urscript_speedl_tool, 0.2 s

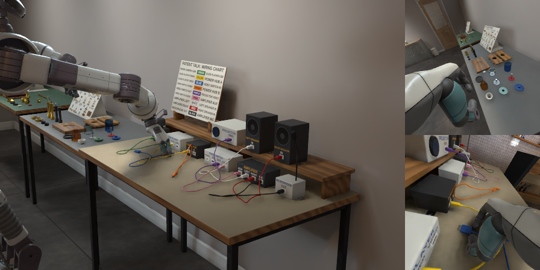R -182 770 2479, 20 97 15, 37 6 -93, 10, tips 24 36 133, 26 80 136, 8 54 93. L -728 534 2825, 20 97 14, 59 0 -81, 11, tips 24 -36 133, 26 -80 135, 8 -54 93. Base. Camera 1571, 0 26 97, 100 0 0

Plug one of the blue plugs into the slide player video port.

speedl(in_tool([0.000, 0.000, 0.000, 0.00, 0.00, 0.00]), a=5) # right
rq_move(239) # right
set_thumb([-0.002, 0.019, 0.004]) # right
set_index([0.008, -0.020, 0.000]) # right
set_middle([0.000, 0.000, 0.000]) # right
speedl(in_tool([0.000, 0.000, 0.000, 0.00, 0.00, 0.00]), a=5) # left
rq_move(231) # left
set_thumb([0.000, 0.000, 0.000]) # left
set_index([0.000, 0.000, 0.000]) # left
set_middle([0.000, 0.000, 0.000]) # left
set_base([0.000, 0.000, 0.00])
